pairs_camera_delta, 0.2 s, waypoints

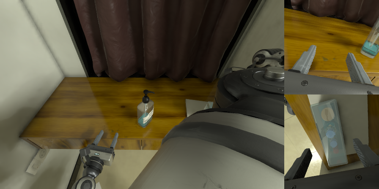R 418 28 545, 0 71 71, 18 -70 70, 85. L -154 186 556, 17 -57 81, 98 12 -12, 62. Base. Head -48 45. Camera 1337, 0 -71 -71

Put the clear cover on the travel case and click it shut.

done
